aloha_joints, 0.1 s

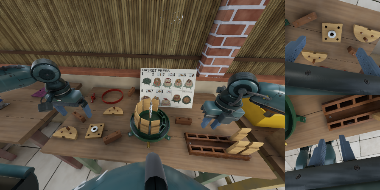R joints 80 65 -77 124 -90 95 61, 369 -254 212, -1 2 -100, -4 -100 -2, 30. L joints 114 77 -110 123 96 -90 45, 358 329 235, 0 0 -100, 0 100 0, 110. Torso joints 437. Base. Camera 114 8 575, 76 7 -64, 9 -100 0
[1.987, 1.348, -1.921, 2.148, 1.678, -1.569, 0.785, 1.00, 1.397, 1.133, -1.345, 2.166, -1.579, 1.658, 1.061, 0.27, 0.437, 0.000, 0.000, 0.000]

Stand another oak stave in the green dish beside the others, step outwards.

[1.989, 1.347, -1.920, 2.148, 1.679, -1.571, 0.785, 1.00, 1.360, 1.284, -1.330, 2.162, -1.591, 1.626, 1.326, 0.27, 0.437, 0.000, 0.000, 0.000]
